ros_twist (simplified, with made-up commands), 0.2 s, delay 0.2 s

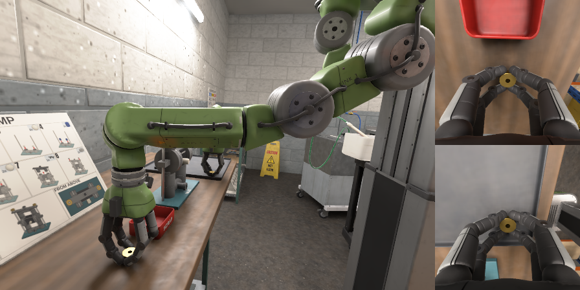R 481 -282 19, 0 0 -100, -100 3 0, 2, tips 19 -8 146, 18 10 146, -18 10 146, -18 -8 146. L 552 282 15, 0 0 -100, -100 3 0, 3, tips 18 10 146, 18 -9 145, -18 -8 146, -18 8 146. Base. Camera 334 649 318, 14 -97 -18, -99 -15 6

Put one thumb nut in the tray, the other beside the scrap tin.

right_twist: {linear: {x: 0.000, y: 0.000, z: 0.000}, angular: {x: 0.00, y: 0.00, z: 0.00}}
right_gripper: {position: 0.042}
right_thumb: {thumb_x: 0.001, thumb_y: -0.067, thumb_z: 0.003}
right_index: {index_x: 0.000, index_y: 0.064, index_z: 0.004}
right_middle: {middle_x: 0.000, middle_y: 0.066, middle_z: 0.003}
right_ring: {ring_x: 0.000, ring_y: -0.068, ring_z: 0.004}
left_twist: {linear: {x: 0.000, y: 0.000, z: 0.000}, angular: {x: 0.00, y: 0.00, z: 0.00}}
left_gripper: {position: 0.007}
left_thumb: {thumb_x: 0.002, thumb_y: 0.009, thumb_z: 0.001}
left_index: {index_x: 0.000, index_y: -0.017, index_z: 0.002}
left_middle: {middle_x: 0.000, middle_y: -0.017, middle_z: 0.002}
left_ring: {ring_x: 0.000, ring_y: 0.017, ring_z: 0.002}
cmd_vel: {linear: {x: 0.000, y: 0.000}, angular: {z: 0.00}}
